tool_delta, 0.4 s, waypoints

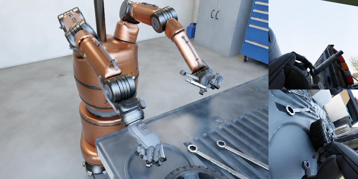R 35 476 400, -4 97 -24, 72 -14 -68, 15, tips 14 20 91, 14 59 91, 5 37 63, -8 34 56. L 231 373 602, -41 21 -89, -38 84 38, 7, tips 14 -26 90, 15 -52 91, 5 -38 52, -8 -36 47. Camera 1326, 0 52 85, 100 1 0

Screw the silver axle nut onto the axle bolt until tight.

R501499509500500501499t500500500i500500500m500500500r500500500 L500500500500500500493t502491497i502509496m500500500r500500500
